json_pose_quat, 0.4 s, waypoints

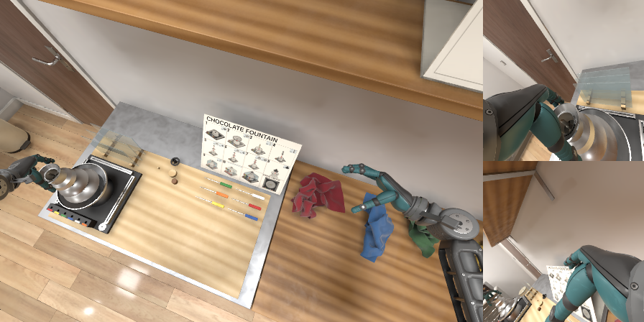R 357 -309 424, -1 94 -34, 100 1 1, 96, tips 15 -12 123, 21 106 124, 4 106 125, -13 107 122. L 442 680 290, -1 0 -100, -91 -42 1, 96, tips 15 12 123, 24 -105 125, 6 -106 125, -10 -40 66. Base. Head 0 68. Camera 217 0 985, 37 0 -93, 0 -100 0
{"right": {"position": [0.357, -0.309, 0.424], "rotation": [0.405, -0.573, -0.586, -0.407], "gripper": 0.096, "thumb": [0.015, -0.012, 0.123], "index": [0.021, 0.106, 0.124], "middle": [0.004, 0.106, 0.125], "ring": [-0.013, 0.107, 0.122]}, "left": {"position": [0.442, 0.680, 0.290], "rotation": [0.001, 0.843, -0.538, -0.005], "gripper": 0.096, "thumb": [0.015, 0.012, 0.123], "index": [0.024, -0.105, 0.125], "middle": [0.006, -0.106, 0.125], "ring": [-0.010, -0.040, 0.066]}, "base": [0.000, 0.000, 0.000], "head": [-0.002, 1.190]}

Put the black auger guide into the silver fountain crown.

{"right": {"position": [0.357, -0.309, 0.425]}, "left": {"position": [0.442, 0.680, 0.318], "thumb": [0.015, 0.012, 0.124], "index": [0.024, -0.105, 0.124]}, "base": [0.000, 0.000, -0.001], "head": [-0.005, 1.190]}
